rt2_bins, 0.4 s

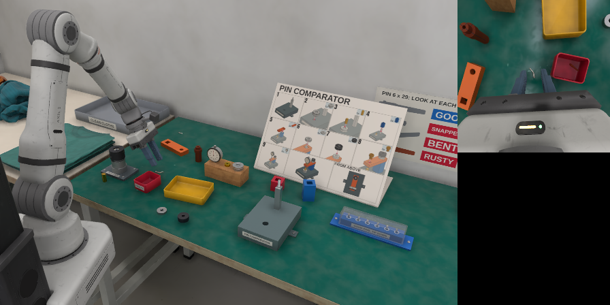R 450 -150 55, -6 -43 -90, -99 15 0, 30. Camera -673 -610 746, 86 16 -49, 18 -98 0

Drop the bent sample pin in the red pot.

0 129 127 124 129 128 126 186
